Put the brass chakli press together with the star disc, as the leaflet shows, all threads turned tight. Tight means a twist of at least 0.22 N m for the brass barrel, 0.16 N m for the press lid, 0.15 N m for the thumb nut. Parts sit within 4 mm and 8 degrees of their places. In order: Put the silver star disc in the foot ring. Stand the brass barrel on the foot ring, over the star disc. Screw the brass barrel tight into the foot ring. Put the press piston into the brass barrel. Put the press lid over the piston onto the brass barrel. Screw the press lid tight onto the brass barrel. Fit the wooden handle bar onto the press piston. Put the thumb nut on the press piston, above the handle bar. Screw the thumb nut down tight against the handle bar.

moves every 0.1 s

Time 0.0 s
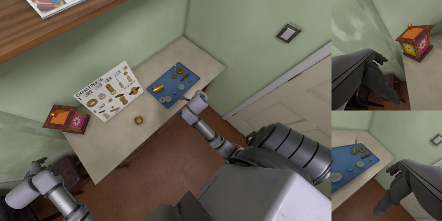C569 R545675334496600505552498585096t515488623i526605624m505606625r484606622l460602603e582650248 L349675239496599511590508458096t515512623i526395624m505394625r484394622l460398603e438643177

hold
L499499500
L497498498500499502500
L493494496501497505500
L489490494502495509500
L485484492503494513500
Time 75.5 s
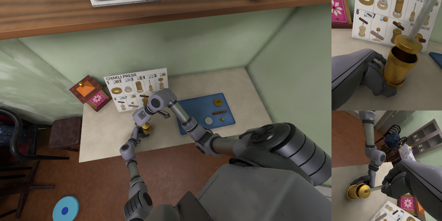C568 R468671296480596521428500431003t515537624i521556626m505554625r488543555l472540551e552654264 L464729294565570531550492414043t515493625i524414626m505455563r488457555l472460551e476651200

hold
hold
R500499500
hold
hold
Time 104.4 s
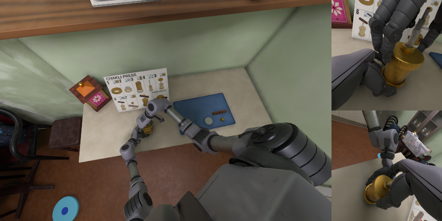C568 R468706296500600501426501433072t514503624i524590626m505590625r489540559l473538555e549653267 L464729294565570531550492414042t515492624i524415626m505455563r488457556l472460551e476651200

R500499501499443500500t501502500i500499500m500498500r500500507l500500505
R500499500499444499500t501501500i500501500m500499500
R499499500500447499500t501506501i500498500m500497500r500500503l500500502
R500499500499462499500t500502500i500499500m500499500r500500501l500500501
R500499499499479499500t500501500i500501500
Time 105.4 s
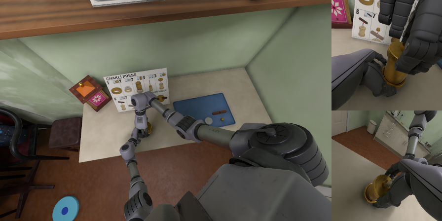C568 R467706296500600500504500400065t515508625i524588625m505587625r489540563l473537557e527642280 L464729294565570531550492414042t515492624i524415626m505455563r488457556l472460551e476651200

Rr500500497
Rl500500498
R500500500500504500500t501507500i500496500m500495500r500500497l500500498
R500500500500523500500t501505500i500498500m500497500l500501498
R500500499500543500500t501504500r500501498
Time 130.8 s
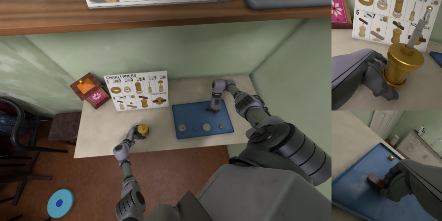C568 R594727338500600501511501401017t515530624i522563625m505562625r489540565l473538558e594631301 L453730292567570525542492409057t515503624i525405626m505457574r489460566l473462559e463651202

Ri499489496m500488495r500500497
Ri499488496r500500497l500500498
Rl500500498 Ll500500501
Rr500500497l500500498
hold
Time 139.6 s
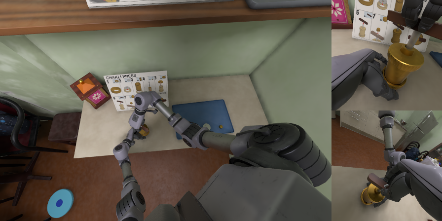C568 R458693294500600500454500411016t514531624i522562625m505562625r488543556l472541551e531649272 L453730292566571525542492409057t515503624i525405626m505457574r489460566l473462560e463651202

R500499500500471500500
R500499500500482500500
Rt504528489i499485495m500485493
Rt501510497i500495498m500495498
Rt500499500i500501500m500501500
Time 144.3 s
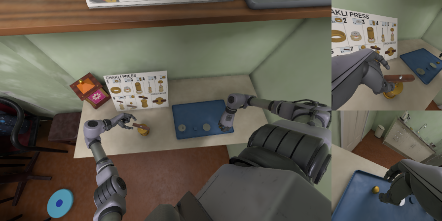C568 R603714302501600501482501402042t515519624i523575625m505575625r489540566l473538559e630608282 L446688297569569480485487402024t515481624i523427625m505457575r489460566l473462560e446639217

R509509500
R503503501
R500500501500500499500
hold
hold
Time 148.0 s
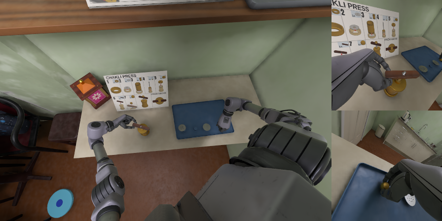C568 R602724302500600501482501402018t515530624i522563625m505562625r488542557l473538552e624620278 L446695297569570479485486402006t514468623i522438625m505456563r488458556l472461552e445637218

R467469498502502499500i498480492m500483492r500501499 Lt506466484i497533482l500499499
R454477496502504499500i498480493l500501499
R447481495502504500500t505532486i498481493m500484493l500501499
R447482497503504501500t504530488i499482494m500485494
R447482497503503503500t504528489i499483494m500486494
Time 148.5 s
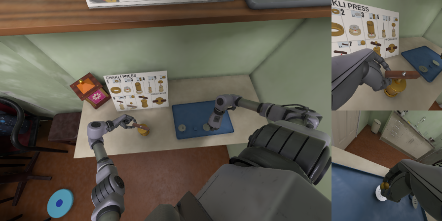C568 R579711300502600506476506403017t514530624i522563625m505562625r488543556l472540551e626616280 L446695297569570479485486402005t513467623i522438625m505455563r488457556l472460551e444637218

R447483496503503504500t504526490i499484494m500487494
R448484496502503504500t504524491i499485495m500488495
R448483497501502504500t504523492i499486495m500489495
R448484497501502505500t503522493i499487496
R448484497500502506500m500490496
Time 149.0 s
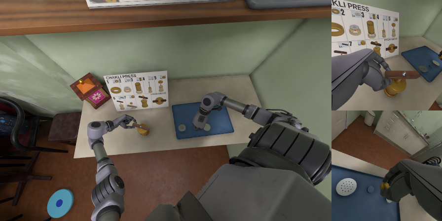C568 R550702299495599510471508405018t515530624i522563626m505562625r488543556l472540551e617628278 L446695297569570479485486402005t513467623i522438625m505455563r488457556l472460551e445637218

R447485496499501505500t502522493 Lt508467484
R447485497499501505500
R446486497498501504500
R446486497498501503500
R447487497498500502500
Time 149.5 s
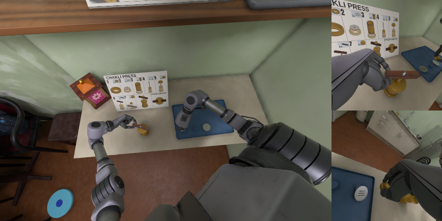C568 R521694297488599508469504405018t515530624i522563626m505562625r488543556l472540551e595645275 L446695297569570479485486402005t513467623i522438625m505455563r488457556l472460551e444637218

R447487497497500502500
R446487498497501501500
R447488498497501500500
R446488497497500498500
R445488497498500497500
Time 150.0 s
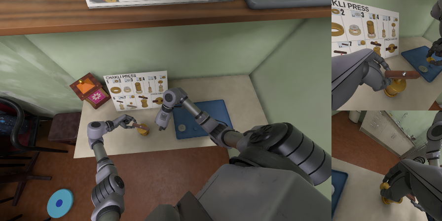C568 R491687295488599502469498405018t515530624i522563626m505562625r488543556l472540551e562654273 L446695297569570479485486402005t513467623i522438625m505455563r488457556l472460551e444637218

R446489497498501497500
R447489497498501496500
R448489497499501495500
R452491497500502495500
R466499498500501495500
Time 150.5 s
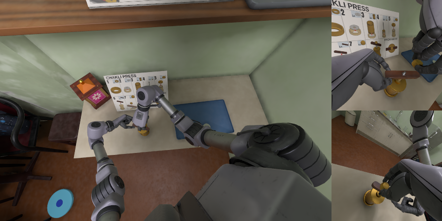C568 R464682294496600500466499406018t515530624i522563626m505562625r488543556l472540551e532649274 L446695297569570479485486402005t514467623i522438625m505455563r488457556l472460551e445637218

R479506498500501496500
R490506499 Lt509467484
hold
hold
hold
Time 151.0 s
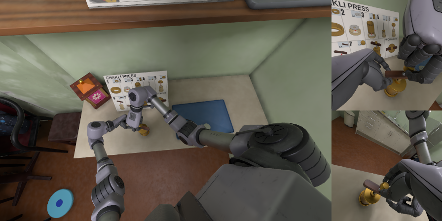C568 R458684293500600500466500406018t515530624i522563626m505562625r488543556l472540551e526647274 L446695297569570479485486402005t514467623i522438625m505455563r488457556l472460551e444637218

hold
R500502500500495500500
R499505501500490500500
R499505501500490500500
R500504500500493500500
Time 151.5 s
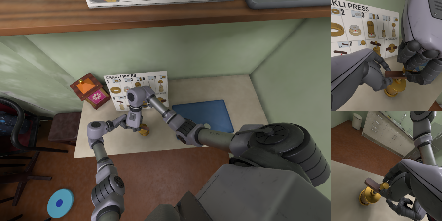C568 R458685294500600500476500403018t515530624i522563626m505562625r488543556l472540551e524645275 L446695297569570479485486402005t514467623i522438625m505455563r488457556l472460551e444637218

R500505500500496500500
R499506500
R500507500
R500506500
hold
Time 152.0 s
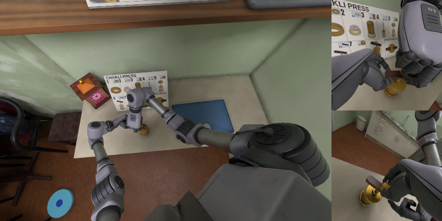C568 R458689294500600500479500402018t515530624i522563626m505562625r488543556l472540551e524645275 L446695297569570479485486402005t514467623i522438625m505455563r488457556l472460551e444637218

R500501500
Rt504523492
hold
hold
R500501500500517500500t503519493i499488496m500491496
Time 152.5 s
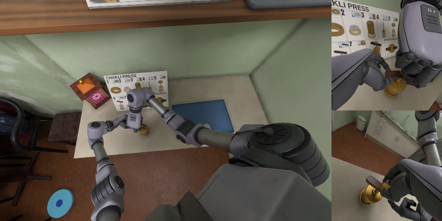C568 R458688294500600500477500403018t515530624i522563626m505562625r488543556l472540551e524645275 L446695297569570479485486402005t514467623i522438625m505455563r488457556l472460551e444637218

R500501500500535500500t502517494i499489496m500493497
R501501499500542500500t502515496i499490497m500494498
R500501499500542500500t501511497i499493498m500496498
R500501500500542500500t501504499i500498499m500498499
R501501499500542500500t500501500i500501500m500501500
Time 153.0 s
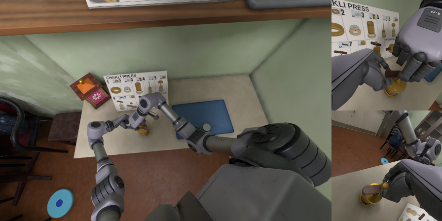C568 R458689294501600500416500446020t515528624i522564625m505563625r488543556l472540551e537653266 L446695297569570479485486402005t515467623i522438625m505455563r488457556l472460551e444637218

R501500499501543500500t500501500m500499500
R500500499501541501500t501500500m500501500
R500500499500533501500t501500500i500501500
R501500500500523500500t501498500i500503500m500503500
R500500500500510500500t500496500i500505500m500504500
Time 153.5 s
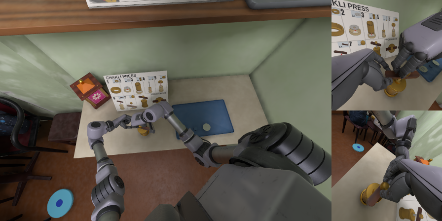C568 R458689293500600500400500502024t516527624i522566626m505566626r488543556l472540551e545656251 L446695297569570479485486402005t515467623i522438625m505455563r488457556l472460551e444637218

R500500500500495500500
R500500500500473500500t500498500m500503500r500499502l500499501
R500500501500455500500t500501500m500501500r500499505l500499504
R499500502500446500500t500501500r500499505
R499499501500443500500t500502500i500497500m500498500r500498508l500498508
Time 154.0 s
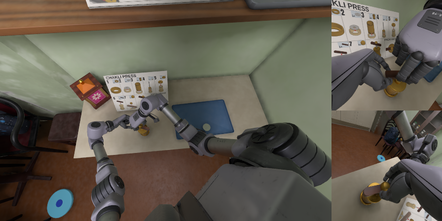C568 R458689294501600501421501439030t516525624i522570626m505569626r488541560l473539554e540654263 L446695297569570479485486402005t515467623i522438625m505455563r488457556l472460551e444637218

R499499500499443500500t499505500i499494500m500495500
R500499500499447500500m500495500l500499504
R499499500499462500500t500502499i500498499m500498499
R499499500499478500500t501506499i500497499m500497499r500500499l500500499
R500499500500493500500t501510497i500495498m500496498r500500497l500500497
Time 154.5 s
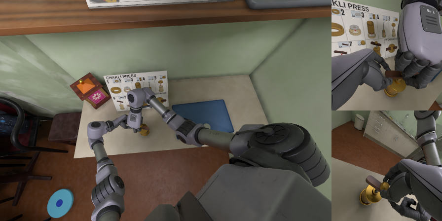C568 R458689294500600500478500402021t515529624i522565625m505564625r489540565l473537559e524645275 L446695297569570479485486402005t515467623i522438625m505455563r488457556l472460551e444637218

R500500500500506500500t501511497i500494498
R501500499500527500500i499493498m500495498r500500497
R500500499500545500500r500500497l500500498
R501500499500553500500t501510498l500500498
R500500500500555500500i500495499r500500497l500500498
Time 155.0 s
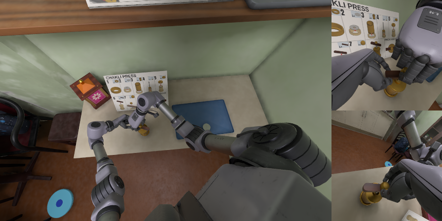C568 R458689294501600500422501438019t515529624i522564625m505563625r489540560l473537555e535652268 L446695297569570479485486402005t515467623i522438625m505455563r488457556l472460551e444637218

R500500499500557500500r500501497l500500498
R500500499500553501500t501508498i500496499m500497499r500500498
R500500499500539501500t500503500i500498500m500499500r500500501l500501500
R500500500501521500500t500499500i500501500m500501500l500500501
R499500500501507500500r500500502
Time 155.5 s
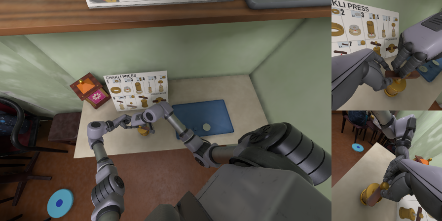C568 R458689293500600500400500502022t514528624i522565625m505565625r489540560l473538554e545656251 L446695297569570479485486402005t515467623i522438625m505455563r488457556l472460551e444637218

R500500500500494500500t501499500i500501500m500501500
R500500500500473500500i500501500m500501500
R500500501500455500500t501498500i500502500m500502500
R500500502500447500500m500502500
R500500501500443500500t500501500i500498500m500499500r500500506l500500505
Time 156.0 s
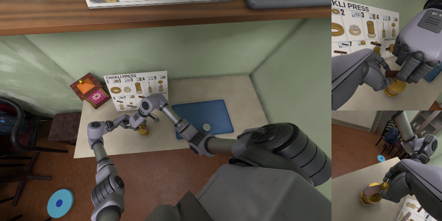C568 R458689294500600501421501439026t515526624i522567625m505567625r489540560l473537555e540654263 L446695297569570479485486402005t515467623i522438625m505455563r488457556l472460551e444637218

R499499500499443500500t500504500i500499500m500499500
R499499500499447500500t501508498i500497499m500497499r500500503l500500502
R499499501499462500500t500501500i500498500m500498500r500500501l500500501
R500499500499478500500t500503499m500499500
R500499499500493500500t500507498i500496499m500498499r500500499l500500499
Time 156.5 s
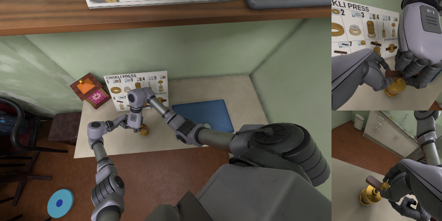C568 R458689294500600500478500403021t515529624i522565626m505565625r489540565l473537559e525645275 L446695297569570479485486402006t515467623i522438625m505455563r488457556l472460551e444637218

R500500499500506500500t500512497i500494498m500496498r500500497l500500497
R500500500500526499500
R500500500500545499500r500500497l500500498
R500500499500555500500r500500497l500500498
R500500499500556501500l500500498
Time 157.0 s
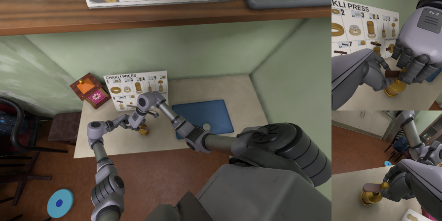C568 R458689293501600500422500438019t514530624i522565625m505564624r489540561l473537555e536652268 L446695297569570479485486402005t514467623i522438625m505455563r488457556l472460551e444637218

R500500499501554501500r500500497l500500498
R500500499501553500500t502507498i500496499m500497499
R500500499500539500500t501502500i500499500m500499500r500500501l500500501
R499499500500521501500t500499500i500501500m500501500
R499499501500506500500
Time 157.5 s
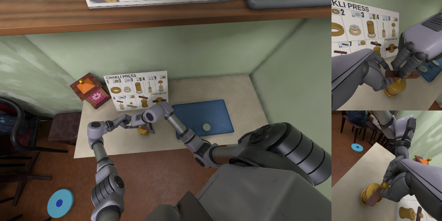C568 R458689293500600500400500502022t514528624i522565625m505565625r489540560l473537555e546656250 L446695297569570479485486402005t515467623i522438625m505455563r488457556l472460551e444637218

R500500500500493500500i500501500m500501500
R500500501500473500500t500499500i500501500m500501500
R500501500500455499500t500498500i500502500m500502500
R499500502500446500500
R499500501500443500500t501502500i500499500m500499501r500500505l500500504
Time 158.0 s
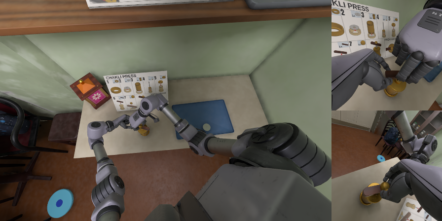C568 R458689294500600501421501439026t514526624i522567625m505567625r489540561l473537555e540654263 L446695297569570479485486402005t515467623i522438625m505455563r488457556l472460551e444637218

R500499500499443500500t501501500i500501500m500501501
R499499500499447500500t501506499i500499500m500499500
R499499500499462500500t501510498i500496499m500497498r500501498l500501498
R500499500499478499500t501512497i500494499m500495498r500500497l500500497
R501500499500490499500r500500497
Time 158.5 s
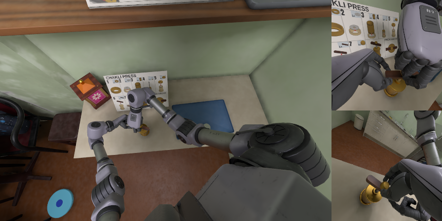C568 R458689294500600500478500402020t515531624i522566625m505565624r489540563l473538557e524645275 L446695297569570479485486402006t515467623i522438625m505455563r488457556l472460551e444637218

R500500499500496500500r500500497l500500498
Rl500500498
Rr500500497l500500498
R500500499500501500500r500501497l500501498
R500500499500503500500
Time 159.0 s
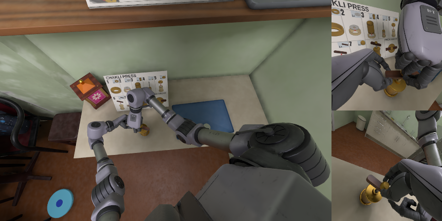C568 R458689294500600500479500402020t515530624i522566625m505564624r488541559l473538554e524645275 L446695297569570479485486402006t515467623i522438625m505455563r488457556l472460551e444637218

R500500499500509500500r500501498l500501498
R500500500500527500500
R500500499500545500500r500501498l500501498
R500500499500554500500
R500500499500556500500
